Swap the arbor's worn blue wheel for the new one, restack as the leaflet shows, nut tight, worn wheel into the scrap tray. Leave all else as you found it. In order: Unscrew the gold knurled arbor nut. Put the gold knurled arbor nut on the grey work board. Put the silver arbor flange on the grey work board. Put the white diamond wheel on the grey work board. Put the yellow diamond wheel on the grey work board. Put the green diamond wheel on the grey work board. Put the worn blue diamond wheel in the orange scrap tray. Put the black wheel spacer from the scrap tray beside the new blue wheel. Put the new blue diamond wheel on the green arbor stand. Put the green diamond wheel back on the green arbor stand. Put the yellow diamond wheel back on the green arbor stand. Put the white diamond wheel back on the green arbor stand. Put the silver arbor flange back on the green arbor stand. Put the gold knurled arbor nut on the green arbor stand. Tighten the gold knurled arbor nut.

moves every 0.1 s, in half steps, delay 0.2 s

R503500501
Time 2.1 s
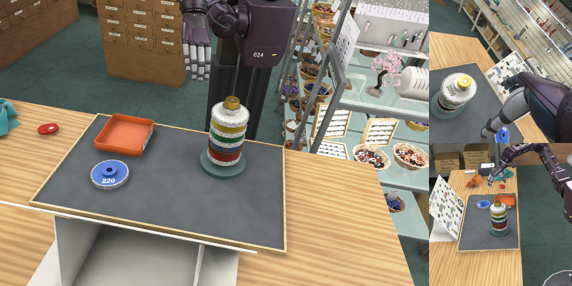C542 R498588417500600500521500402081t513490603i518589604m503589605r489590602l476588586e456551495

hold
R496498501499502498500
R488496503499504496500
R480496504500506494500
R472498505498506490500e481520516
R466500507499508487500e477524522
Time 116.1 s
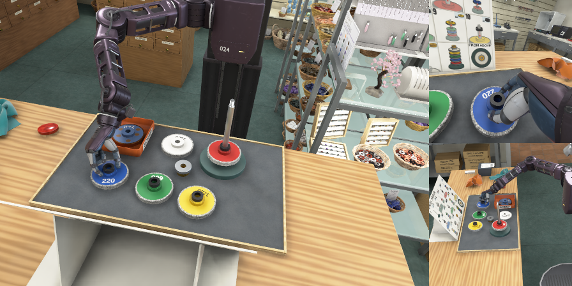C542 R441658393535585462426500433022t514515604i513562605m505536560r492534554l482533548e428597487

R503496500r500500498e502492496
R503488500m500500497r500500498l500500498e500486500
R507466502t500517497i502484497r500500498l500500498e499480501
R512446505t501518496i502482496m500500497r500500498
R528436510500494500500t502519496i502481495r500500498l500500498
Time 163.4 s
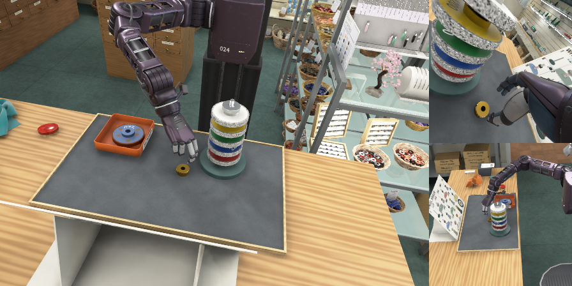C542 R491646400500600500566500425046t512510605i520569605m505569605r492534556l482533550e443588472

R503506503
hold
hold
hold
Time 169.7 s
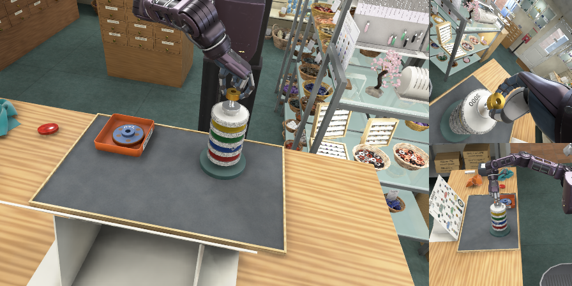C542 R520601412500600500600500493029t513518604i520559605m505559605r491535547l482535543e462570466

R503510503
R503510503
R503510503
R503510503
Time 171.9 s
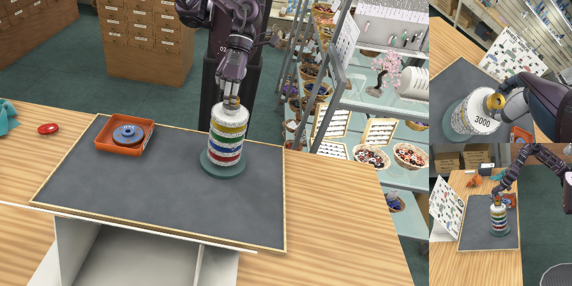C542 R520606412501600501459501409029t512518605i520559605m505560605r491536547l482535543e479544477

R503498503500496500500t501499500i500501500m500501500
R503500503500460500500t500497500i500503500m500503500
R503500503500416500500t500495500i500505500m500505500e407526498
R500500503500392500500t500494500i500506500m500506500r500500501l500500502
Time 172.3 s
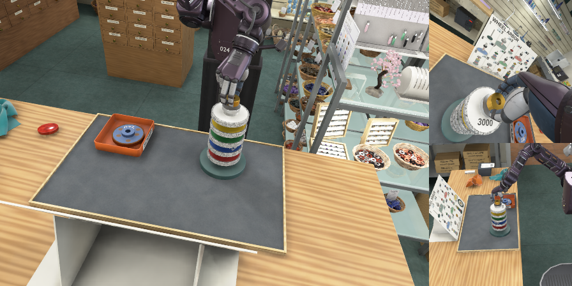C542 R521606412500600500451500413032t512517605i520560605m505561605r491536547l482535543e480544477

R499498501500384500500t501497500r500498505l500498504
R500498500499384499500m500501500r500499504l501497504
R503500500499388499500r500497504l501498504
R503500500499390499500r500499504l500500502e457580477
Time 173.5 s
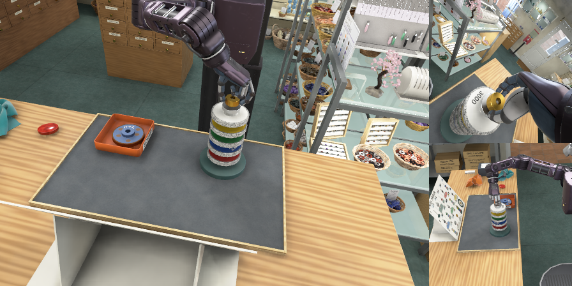C542 R521606412500600500600499496035t513515605i520563605m505562605r491534556l482533550e461575465

R504500502501502501500t500503500i499499500m500498500
R501500501501534501500t501510498i499497499m500497498r500500498l500500499
R501500501500578500500t501515497i499495499m500494498l500500498e454460536
R500498503500604500500r500500497
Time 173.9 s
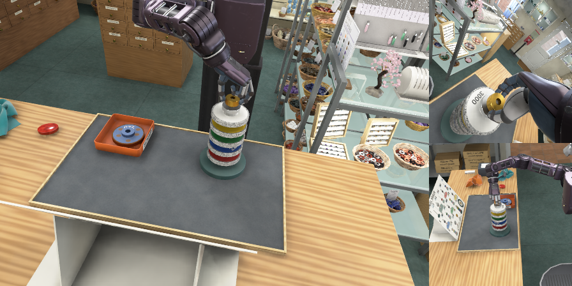C542 R521606412500600500600500493032t513516605i520560605m505560606r491534556l482533550e460574466

R503498503500610500500t501514497i499493498m499493498l501500498
R504498502500610500500i499492498m499491497r500500498l501500498e518404543
R504498502497610500500r500500498
R503498503499610501500m500492497r500500498l500500498
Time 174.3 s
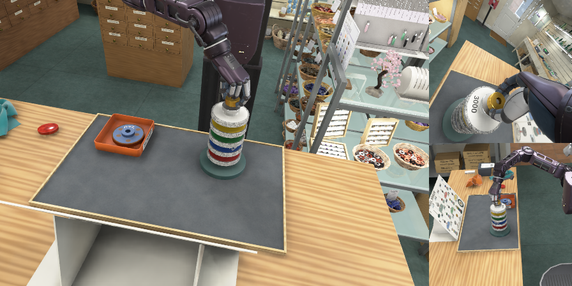C542 R520606412499600501576501435029t512518604i520560605m505560605r492534553l482533548e455563473

R503498503500614500500e588436514
R501498501500618500500t503513497r500500498l500500498e581478489
R501498501499618501500
R503498503499592501500
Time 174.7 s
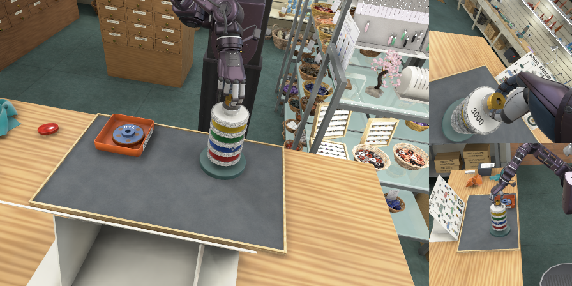C542 R520606412501600501497501400029t512518604i520559605m505560605r492534551l482533546e472545478

R506498503500546503500t502515497m500494498r500501498l500501499
Rt501507499i499497499m500497499r500500499l500500499
R503498503501502501500t501500500i501500500m500499500r500500501l500500501
R503498503500476500500t501497500i500502500m500502500l500499501e483496505
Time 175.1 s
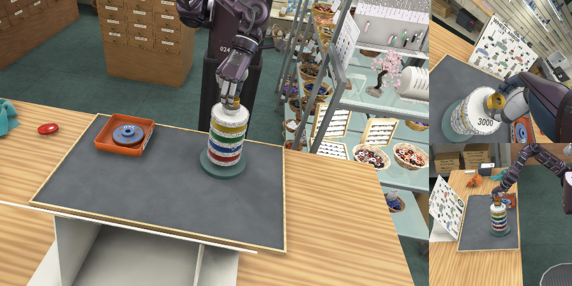C542 R520606412501600500448500415029t512518604i520559605m505560605r492534549l482533544e482545476

R503498503500432500500t501496500i500504500m500504500r500500501e429514502
R501498501500398500500t500495500i499506500m500505500r500500502l500500501
R499500501500386500500m500505500r500500503
R499500501499386499500t500498500m500503500r500500503l500500501
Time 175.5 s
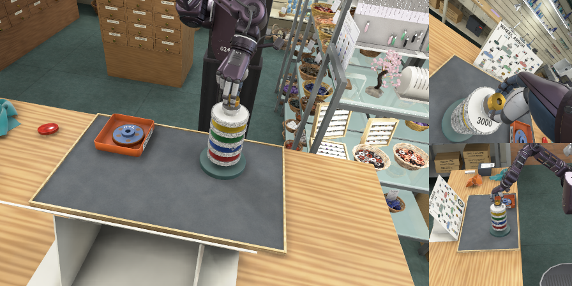C542 R521606413500600500467500406034t513515604i521562605m505562605r492534550l482533545e476545476

R503500503499388499500m500501500r500501503l500500501
R503498500500390500500r500500502l500500501
R501498499500390500500r500500502l501500501
R501500499501388499500l501500501e505576463
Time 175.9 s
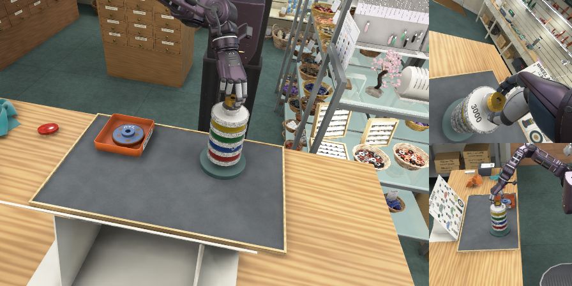C542 R520606413499600500546500411042t512512604i520566605m505567605r492534553l482533546e457558475

R503502500501386499500l500500501e535558461
R506500503500402497500t500505500i500495500m500495500l500500503e550536463
R506500503499442499500
Rt500505500i500495500m500495500
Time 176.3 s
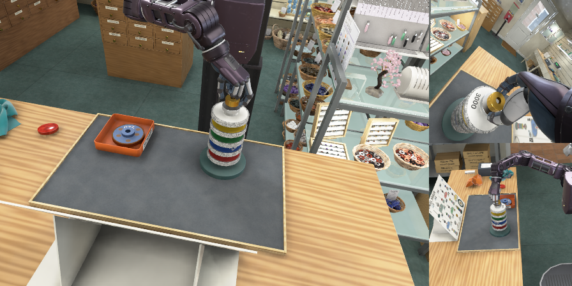C542 R520606412499600500596501471042t513512604i520566605m505567605r492534555l482533547e457573467

Rt500504500i500496500m500495500
Rt500499500i500496500m500495500
Rt500501500i500500501m500499500
R501498501500518500500t501507499i500498500m500498499l500500499
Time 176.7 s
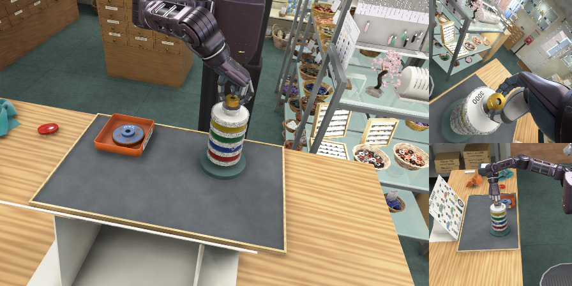C542 R520606413500600500600500496032t512516605i520561605m505561605r492534555l482533550e461575465

R501498501501560501500t501514497i499496499m500496498r500500498l500500498e463470528
R501498501500596500500t501516497i499493498m500494498l501500498
R503498503500610500500r500500497l501500498e472424547
R504498504499610499500t502515497i499491498m500492498l501500498
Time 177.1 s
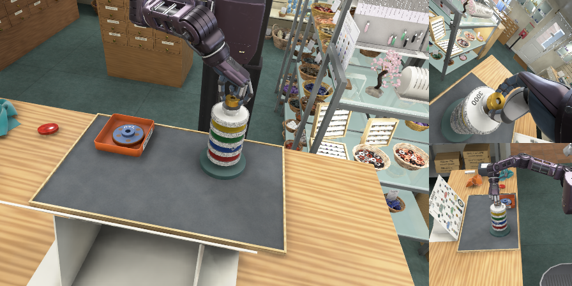C542 R520606412499600500597501478030t512517604i520560606m505560605r492534555l482533549e458573467

R506498503500610500500r500500498e538398542
R504498502500612500500r500500498l500500498
R504498502499614501500r500500498
R504498502499614501500e581464497
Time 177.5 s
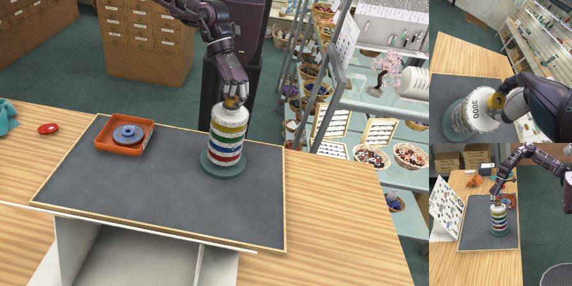C542 R520606413500600501544501410029t511518604i520560605m506560605r492534552l483533547e462550477

R503498500499616501500r500500498l500500498
R503498500499606501500
R504498502500566503500
Rt504516496i499493498r500501499l500501499
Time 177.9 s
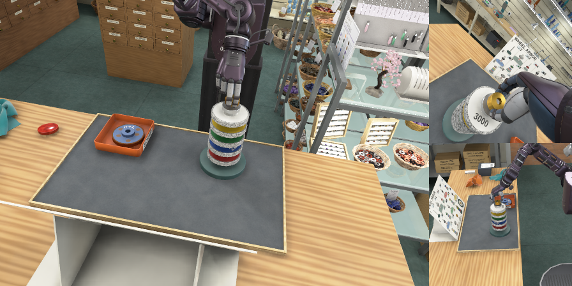C542 R520606412501600501474501403029t512518604i520559605m506560605r492533550l482533545e474545477

hold
R503498503
Rt502509498i499496499m499495498
Rt500503500i500498500m500499500
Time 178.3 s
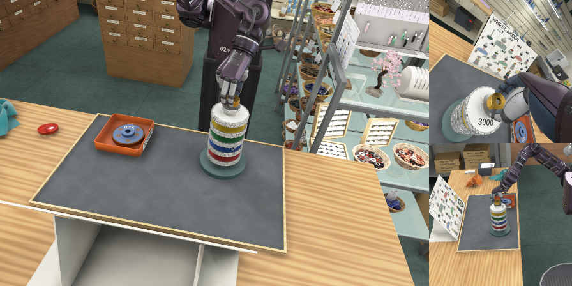C542 R520606412501600500447500415029t512518604i520559605m506559605r492534548l482534543e482545476

R504498502500492500500t499499500i500501500m500501500e498494504
R503498503500452500500t499497500i500503500m501503500e453504505
R503500503500408500500t500495500i500505500m500506500r500500501l500499501e402528499
R499500501500388500500t500495500i500506500m500506500r500499504l500498502
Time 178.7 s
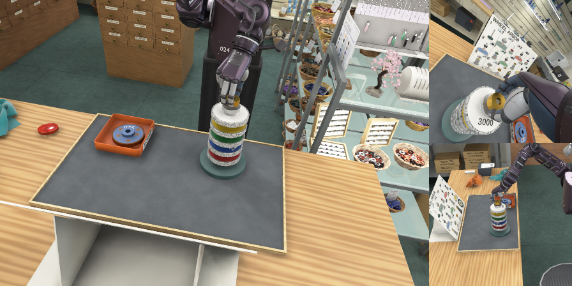C542 R520606412500600500449500414031t512517605i520560605m505560606r492534548l482534543e482544476

R499498501499386499500t501497500r500499503l500499504
R501500501499386499500i500502500m500501500r500498503
R503500500500390500500r499501503
R503500500500390500500r499501503l500500501
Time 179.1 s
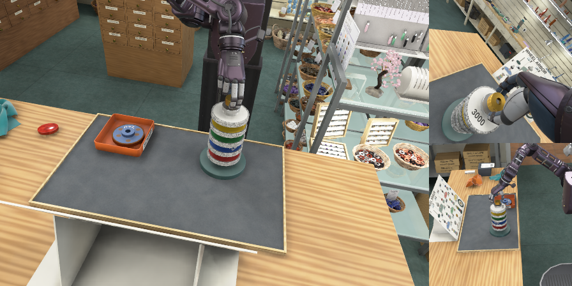C542 R520606413500600501520501402042t512512605i520566605m506567606r492533551l482532545e462552476

R503500500501388499500r500501503l500500501e492580467
R500500500501386499500r500500502l500500501
R503500500500392497500t500505500i499495500m500495500l501500502e549548459
R504500502499426499500m500494500
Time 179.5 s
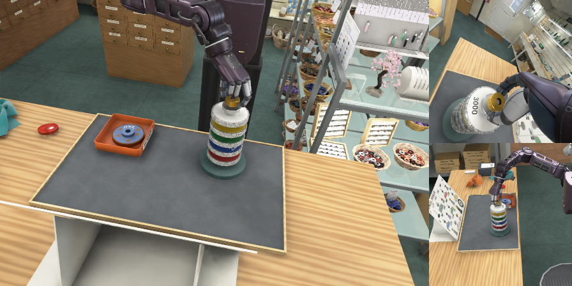C542 R520606413499600500584501445043t513512605i520567605m506567606r492534554l482533548e454569470

R506498503500468500500t500505500i500495500m500494500
Rt500504500i500495500m500494500l500500501e507494499
R501500504500500500500t500499500i500495500m500494500
Rt501500500i500499500m500499500
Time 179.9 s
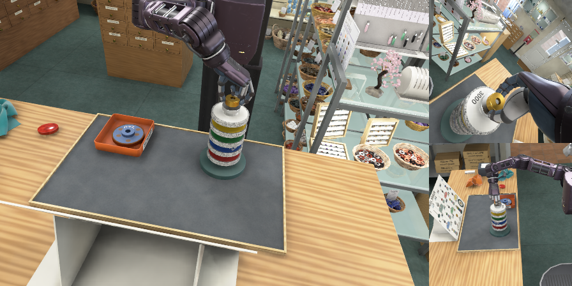C542 R520606412500600500600500496034t513516605i520562605m506561606r492534556l482533550e461575465

R501500501500506500500t501506499i500498499m500497498r500500499
R501500501500542503500t501514498i500496499m500495498r500500498l500500498
R501500501500584503500t501517496i499494498m499493497r500500497l501500498e454456539
R501498504500606500500i499493499
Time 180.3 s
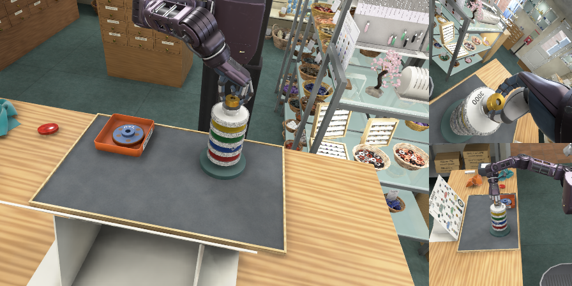C542 R521606412500600500600500491031t512516605i520560605m506559605r492534555l482533550e459573466

R503498503499612499500t502515496i499492498m500491497r500500498l501500498
R504498502499610499500t503514497r500500498e525400542
R506498503500610500500r500500498l500500498
R506498503500612500500
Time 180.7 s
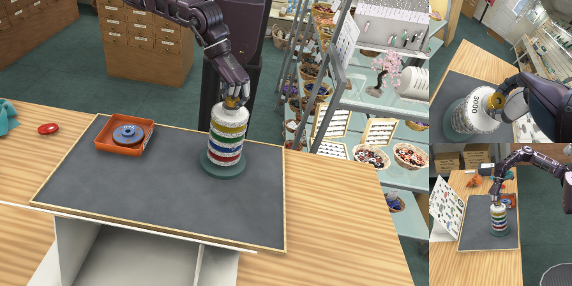C542 R520606412500600501567501426029t511518604i520560605m505559605r492534552l483533547e457557475

R503498503499614501500r500500498l500500498e586446509
R503498503499616501500e584480489
R504498502500616503500
R504498502500584503500t504515497r500501498l500501499
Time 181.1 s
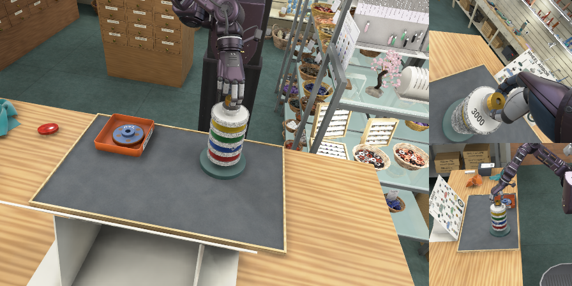C542 R520606412501600501503501400029t511518604i521559605m506559605r492533551l482533546e469545478

R504498502498538504500t503514497i499493499m499493498
R504498502499510501500t502506499i499497500m500497499r500500499
Rt500499500i500501500m500501500r500499501l500499501
R504498502500468500500t500497500i500503500m501503500
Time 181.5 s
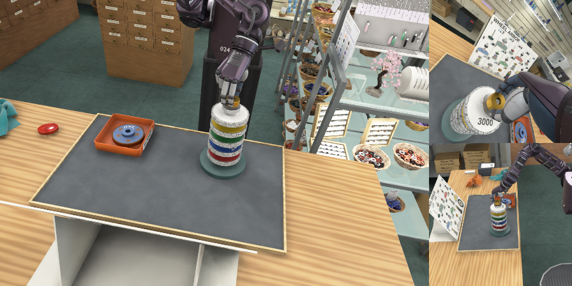C542 R520606413500600500448500415029t512518604i521559605m505559605r492534548l482534544e482544476

R504500502501422501500t500496500i500504500m500504500e419520500
R501500501500394500500t501495500i500506500m500506500r500500502l500500501
R499498501500386500500t501497500i500504500m500505500l500500502
R500498503500386500500m500503500r500501504l500500503
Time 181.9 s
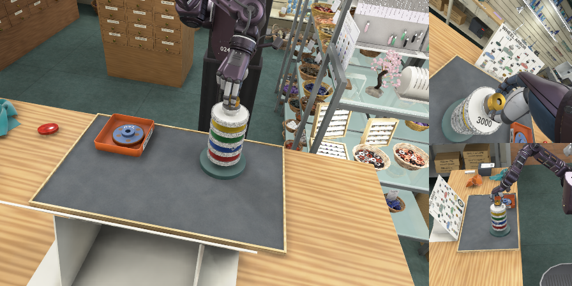C542 R521606413500600501480501402036t512514604i520563605m506563605r492533550l482533545e469548476

R501500501499388499500l501499502
R503500500500388497500r500501503l501500501
R501500499501390499500r500500502l501500501
R503500500500388500500l500500501e510570464
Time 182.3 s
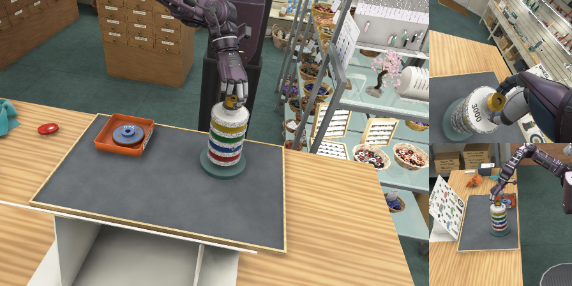C542 R520606413499600500549501413042t512512604i520566605m506567605r492534553l482532548e456559474

R504500502500386500500l500500501
R504500502500410497500t500505500i499495500m499495500l500501502e548530467
R504500502500454497500
R503498503499486501500t500505500i500495500m500495500
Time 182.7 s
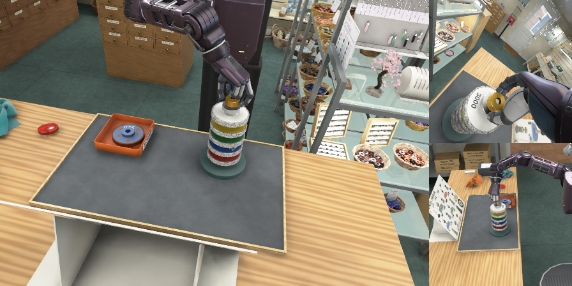C542 R520606412499600500597501475042t512512604i520566605m506567605r492534555l482532549e457574467

R501498504t500504500i500495500m500495500
Rt500499500i500495500m500495500
Rt501500500i500499500m500499500
R501500501500524500500t501507499i500498499m500498499l500500499
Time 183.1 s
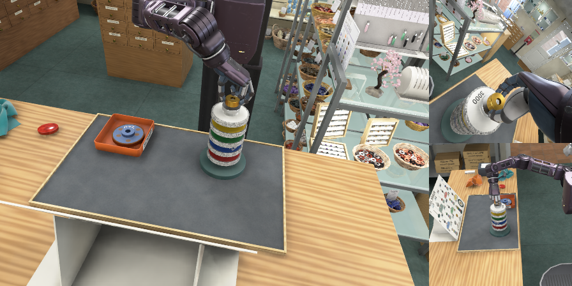C542 R520606413500600500600500496032t512517605i520561605m505561605r492534555l482533550e461575465

R500500503500570500500t501514497i499496499m500496498r500500498l500500498
R500498503500602500500t501517496i499494498m500494497e455440546
R504498504500610500500t502514497i499493499m500494498r500500497l501500498
R506498503500610500500i499491498m500492498l501500498
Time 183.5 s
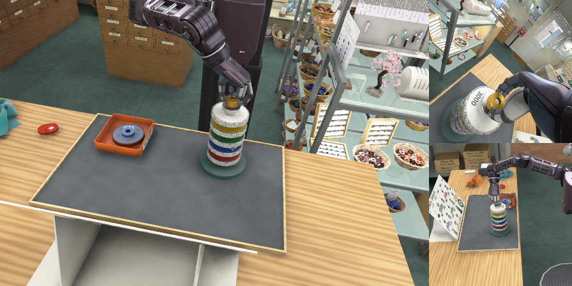C542 R520606412500600500593501464029t511519604i520560605m505560605r492534554l482533549e455569470

R506498503499610499500t503513497r500500498
R506498503499610501500t504514497r500500498l500500498e571406531
R504498502499614501500r499500498l500500498
R504498502499616501500e587462497
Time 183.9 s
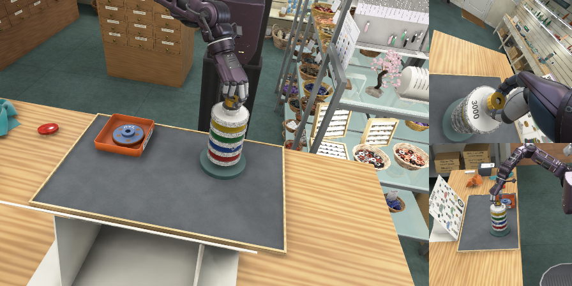C542 R520607412500600501549501413028t511519604i520560605m505559605r492534552l483533547e458555476

R504498502499618501500t505514497r500500498l500500498e585492480
R504498502499598501500e584492486
R504498502499556501500
Rt502509498i499495499m500496498
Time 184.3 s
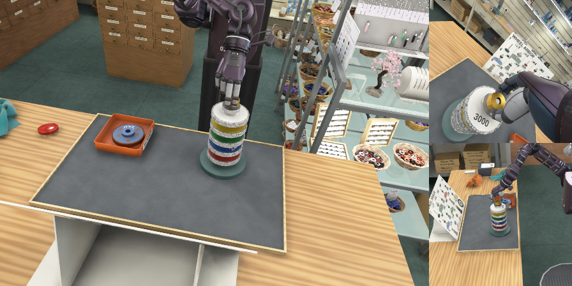C542 R520607413501600501470501405028t511518604i520560605m505559605r492533550l482533545e475545476

R504498502500504500500t500502500i500499500m500499500r500500501l500500501
R504498502500484500500t500498500i500502500m500502500
R506498500501440501500t500496500i500504500m500504500
R504498502500402500500t500495500i500506500m500507500r500500501l500500501e400532499
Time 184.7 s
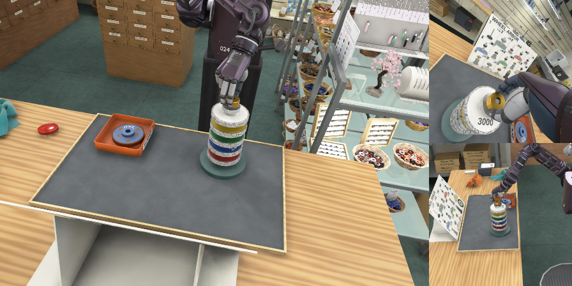C542 R520606413501600500447500415029t512518604i520560605m505559605r492533549l482533544e482544476

R500500503500388500500t501496500i500505500m500506500r500500502l500500501
R499500501499386499500i500503500m500504500l500500501
R501500501499388499500m500501500r499501503l500500501
R503498500499390499500r499501503l500500501
